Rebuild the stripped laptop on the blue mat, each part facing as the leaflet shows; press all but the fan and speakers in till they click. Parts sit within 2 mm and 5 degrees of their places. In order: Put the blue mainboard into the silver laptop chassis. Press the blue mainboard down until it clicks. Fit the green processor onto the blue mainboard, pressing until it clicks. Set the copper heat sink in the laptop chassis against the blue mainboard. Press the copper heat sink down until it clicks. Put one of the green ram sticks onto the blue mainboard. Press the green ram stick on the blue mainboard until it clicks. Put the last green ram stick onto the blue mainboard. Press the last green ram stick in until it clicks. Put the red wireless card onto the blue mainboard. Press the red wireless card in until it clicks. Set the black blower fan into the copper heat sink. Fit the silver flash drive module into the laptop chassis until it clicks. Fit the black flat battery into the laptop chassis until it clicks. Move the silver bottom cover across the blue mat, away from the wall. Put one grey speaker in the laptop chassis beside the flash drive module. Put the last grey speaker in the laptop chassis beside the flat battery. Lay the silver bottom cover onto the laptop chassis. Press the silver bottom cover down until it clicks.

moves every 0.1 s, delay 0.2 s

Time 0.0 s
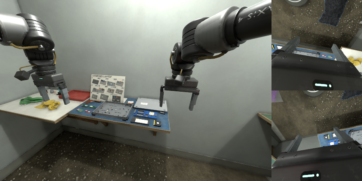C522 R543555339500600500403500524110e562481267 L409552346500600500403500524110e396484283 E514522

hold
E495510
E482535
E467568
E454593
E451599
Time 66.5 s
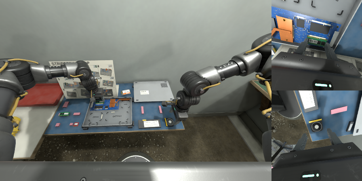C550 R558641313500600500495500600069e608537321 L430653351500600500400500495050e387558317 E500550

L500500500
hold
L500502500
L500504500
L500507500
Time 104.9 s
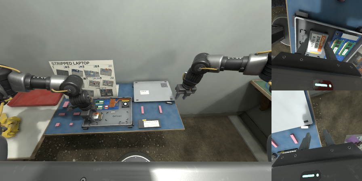C550 R580641349500600500600500504043e620544314 L429653321501600500495500600053e375557309 E500550

L499507500
L500506500
L501505500
L501503500
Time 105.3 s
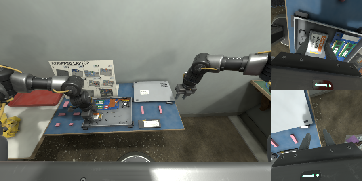C550 R580641349500600500600500504043e620544314 L429655321500600500495500600053e376558310 E500550

L501502500
hold
hold
hold
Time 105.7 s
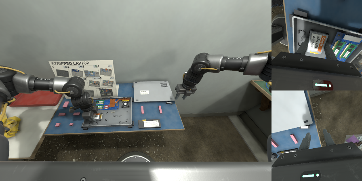C550 R580641349500600500600500504043e620544314 L429657321500600500495500600053e376560310 E500550

L500502500
L500503500
L500505500
L500508500
L500509499
L500510499
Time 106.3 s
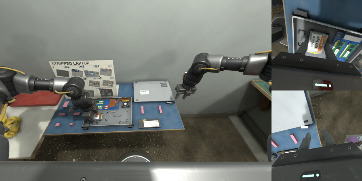C550 R580641350500600500600500504043e620544315 L429657321500600501495499600053e376560310 E500550

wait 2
L500507500
L500505500
L500502500
L500501500499500500510
L500500500499500500506
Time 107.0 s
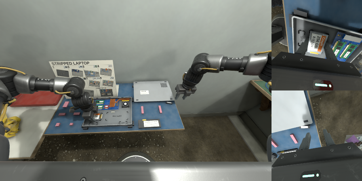C550 R580641350500600500600500504043e620544315 L429657321500600501495499600053e376560310 E500550

hold
hold
L500499499
L500492499
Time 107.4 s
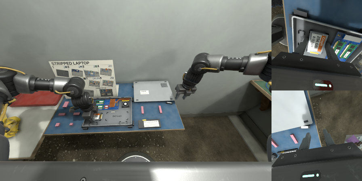C550 R580641349500600500600500504043e620544314 L429657321500600500495500600059e377560310 E500550

L501483499
L505473500
L511469498
L527475497e521480517
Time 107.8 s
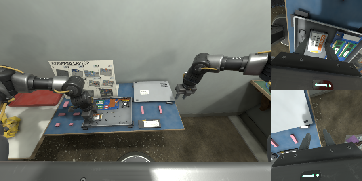C550 R580641349500600500600500504043e621544314 L429654321500600500495500600059e376558310 E500550

Re500499500 L542487495500500500503e540481528
L556496494e559486535
L564499493500500500504
L570500491
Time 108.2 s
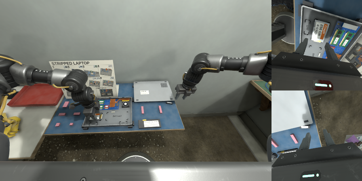C550 R580641349501600500600499504043e621544315 L439645320500600500495500600059e385550316 E500550

L570501491
L569500491e573503518
L569500491e579491511
L568500491500501500503e577490505
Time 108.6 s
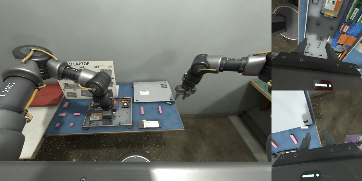C550 R580642349501600500600499504043e620544314 L465646317500600500495500600063e411551328 E500550

L569499491500501500504e572494500
L570499491e567503495
L568500492e564503491
L563501492
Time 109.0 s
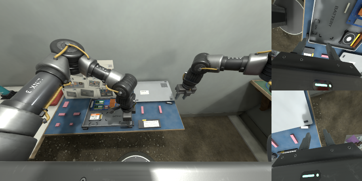C550 R580641349500600500600500504043e620544314 L492645314499600500495500600067e441548331 E500550

L556501493
L540509494
L525515497
L510518500
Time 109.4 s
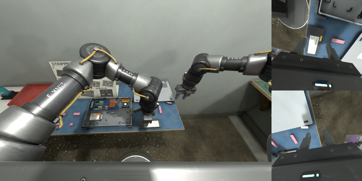C550 R580641349500600500600500504043e620544314 L517645311499600500495500600067e465550326 E500550

L502516501
L499510500
hold
hold
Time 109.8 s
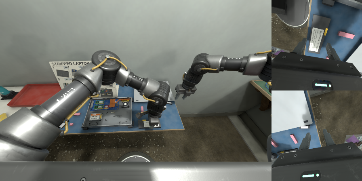C550 R580641349500600500600500504043e620544314 L524651310499600500495500600067e472555324 E500550

hold
hold
L498505501
L498509501500499499500
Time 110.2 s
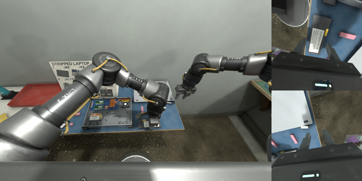C550 R580641349500600500600500504043e620544314 L524652310500600500495500600067e472556324 E500550

L498510501
L499508501
L499509500
L500511499
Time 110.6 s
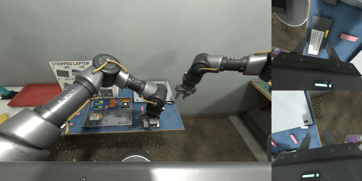C550 R580641349500600500600500504043e620544314 L523655310501600500494500600067e471558324 E500550

L500509499
L500506500
hold
hold
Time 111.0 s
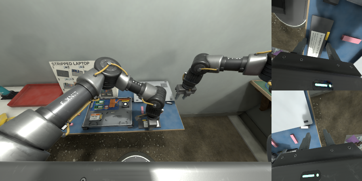C550 R580641349500600500600500504043e620544314 L523659310500600500494500600067e471561324 E500550

hold
L500500500499500500477
hold
hold
hold
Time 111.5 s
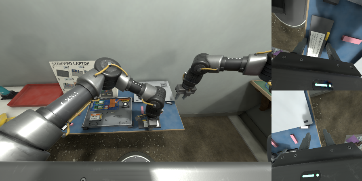C550 R580641349500600500600500504043e620544314 L523660310501600500495500600067e471562324 E500550

hold
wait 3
L500494500
L500486500
L498473500e499476503
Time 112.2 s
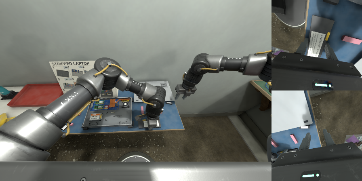C550 R580641349500600500600500504043e620544314 L523660310500600499495501600055e471562324 E500550

L494465501e493471505
L483467503
L471478506
L455489510500500500500
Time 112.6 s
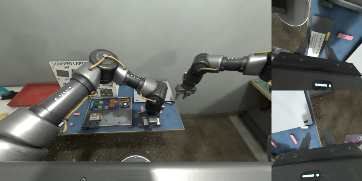C550 R580641349500600500600500504043e620544314 L522649311501600500495500600055e470554325 E500550

L443496513
L436499514500500501500e441493511
L434499514e438494507
L435499514e437492503
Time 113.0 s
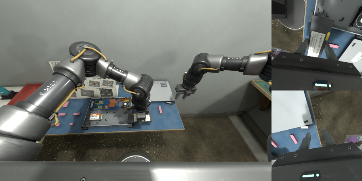C550 R580641349500600500600500504043e620544314 L504645315501600500495500600055e454549329 E500550

L436500514
L444501512
L453504509
L470511506
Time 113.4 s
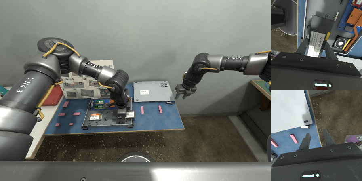C550 R580641349500600500600500504043e620543314 L478645320500600500495500600055e429547331 E500550

L483518504501500501500
L495518502
L499513501
L500507499
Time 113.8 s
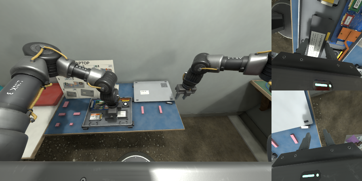C550 R580641349501600500600500504043e621543314 L467650322500600500495500600055e415550329 E500550

hold
hold
L500499500
hold
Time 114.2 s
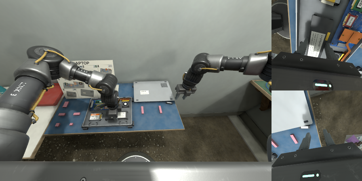C550 R580641349500600500600500504043e620543314 L467653322499600501495499600055e415553329 E500550

L500501501
L501504500499501499500
L501506500
L501507500
L500506500
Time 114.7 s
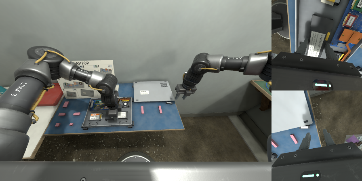C550 R580641349500600500600500504043e620543314 L467653323500600500495500600055e415553329 E500550

L500505501
L500503501
L500502501
hold
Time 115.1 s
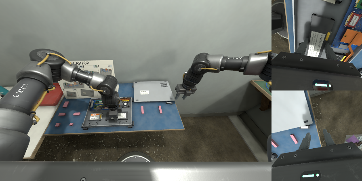C550 R580641349500600500600500504043e620543314 L467656323500600500495500600055e415556329 E500550

hold
L500502501
L500504500
L500506500
L500509500e503505500
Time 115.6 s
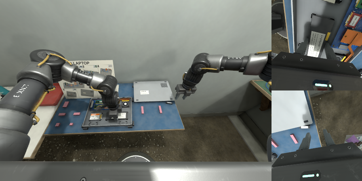C550 R580641349500600500600500504043e620543314 L467656323500600499496501600055e415556329 E500550

L500510500e504506500
L501510501e503507500
Le503508500
hold
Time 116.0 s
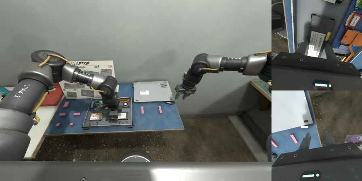C550 R580641350500600500600500504043e620544315 L467657324500600499496501600055e415557330 E500550

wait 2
L501508501
L501506501
L501503501
L501502501500500500510
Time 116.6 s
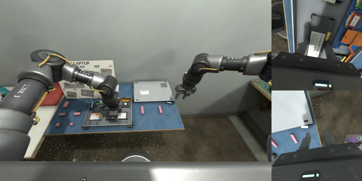C550 R580641350500600500600500504043e620544315 L467657323500600499496501600055e415556329 E500550

L501501501500500500506
hold
hold
R500500501501501500500 L500499500
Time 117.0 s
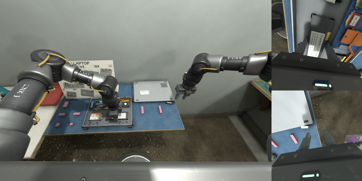C550 R580641349500600500600500504043e620544314 L467657323500600500495500600061e415556329 E500550

R500500504501506500500 L499493499
R500501509500513501507 L500485500
R500502518500526501500 L501475502
R500504526500537501513 L503470507e500475500
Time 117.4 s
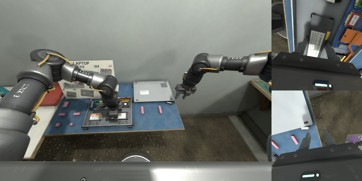C550 R580641351500600500600500499043e620544314 L467656323500600500495501600061e415556329 E500550

R500504533499546502500 L508476518e505478501
R500504536499551502506 L513486530500500499503e511486501
R500504538499553502500 L520495543e518494503
R499505537499553501506 L523498552500500499505e524499504
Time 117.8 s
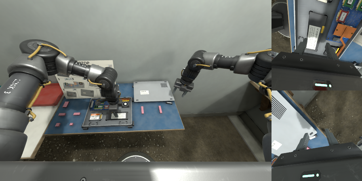C550 R580642361498600500586502449062e616547318 L469645328501600500495500600061e415547329 E500550

R500504536499550501500 L527499557500500498500e529500505
R500505531499545501500 L526501557
R500507524499534501500 L526501558501500498500
R499510515500523501500 L527501557501500498503
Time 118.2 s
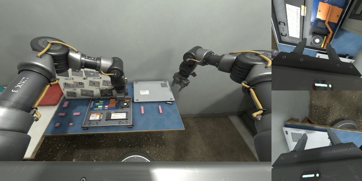C550 R580644376496600500532501405068e606553323 L478645348503600499495501600066e424546330 E500550

R500511508500511500500 L524501553
R501510503 L521502545501500499500
L515504532
R500502499 L509508520
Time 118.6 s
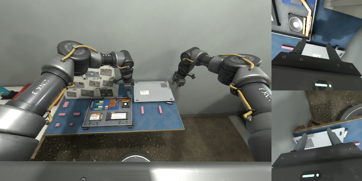C550 R579648381495600500504500400068e599558326 L488645370505600499495501600069e442549331 E500550

L504510509
L501509503
L499507501
hold
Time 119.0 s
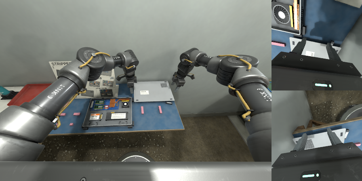C550 R579649381495600500504500400068e598559326 L492648377505600499496501600069e455555329 E500550

L500500500
hold
hold
hold
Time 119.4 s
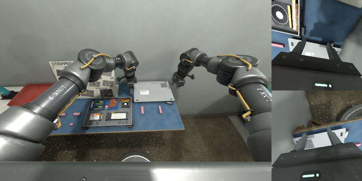C550 R579649381495600500504500400068e598559326 L492649377505600500496501600069e456556329 E500550

R500502500 L500502500
R500505500 L500505500
R500510499 L500510500
R500513499 L500513500501500500500
R500513500 L501514500
